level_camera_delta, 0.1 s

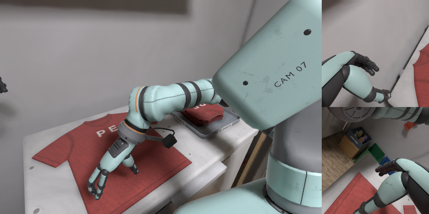R -86 349 231, 0 100 0, -78 0 -62, 81, tips 13 -10 103, 18 89 104, 3 90 105. L -427 211 374, 15 95 26, 16 23 -96, 44, tips 13 -11 104, 18 -68 106, 4 -68 105. Base. Camera 447, 2 51 86, 100 -5 0

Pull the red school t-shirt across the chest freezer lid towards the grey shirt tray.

R499500500500500500500t500500500i500500500m500500500 L483551502497514499501t500500500i500500500m500499500 B500500500
